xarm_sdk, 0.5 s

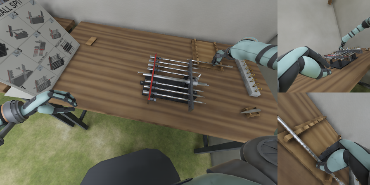R 541 -610 28, -2 -5 -100, 90 -43 1, 4, tips 13 30 104, 18 46 106, 4 47 105. L 368 133 143, -14 -75 -65, -62 57 -53, 3, tips 13 -32 105, 18 -47 105, 3 -47 105. Base. Camera 172 -21 485, 50 -17 -85, -25 -97 5
right.set_servo_cartesian([541.0, -610.2, 28.0, 179.7, 2.7, 64.4])
right.set_gripper_position(45)
right.move_thumb(12.6, 29.6, 104.3)
right.move_index(17.5, 45.9, 105.8)
right.move_middle(3.9, 46.9, 105.0)
left.set_servo_cartesian([368.4, 133.2, 143.4, -140.7, -33.0, -156.8])
left.set_gripper_position(32)
left.move_thumb(12.8, -31.7, 104.7)
left.move_index(17.9, -47.2, 105.4)
left.move_middle(3.4, -47.5, 105.1)
base.move(0.0, 0.0, 0.0)

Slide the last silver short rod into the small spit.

right.set_servo_cartesian([541.2, -609.5, 39.2, 179.7, 2.7, 64.4])
right.set_gripper_position(0)
right.move_thumb(13.4, 35.5, 102.6)
right.move_index(17.1, 41.1, 104.2)
right.move_middle(3.9, 44.8, 104.0)
left.set_servo_cartesian([368.6, 133.3, 143.3, -140.6, -33.0, -156.8])
left.set_gripper_position(34)
left.move_thumb(13.6, -31.7, 104.6)
left.move_index(18.0, -47.0, 105.3)
left.move_middle(3.3, -46.8, 105.5)
base.move(-0.1, 0.0, 0.0)
